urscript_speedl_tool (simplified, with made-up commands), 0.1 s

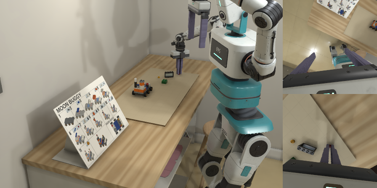R 275 896 2311, 0 100 0, 92 0 38, 8. L 230 393 1387, 0 100 0, -19 0 98, 128. Base. Camera 923, 0 42 91, 100 0 0

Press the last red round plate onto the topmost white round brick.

right: speedl(in_tool([-0.011, -0.026, -0.090, 0.00, 0.00, 0.00]), a=5)
right: rq_move(244)
left: speedl(in_tool([0.000, 0.000, 0.000, 0.00, 0.00, 0.00]), a=5)
left: rq_move(0)
set_base([0.000, 0.000, 0.00])
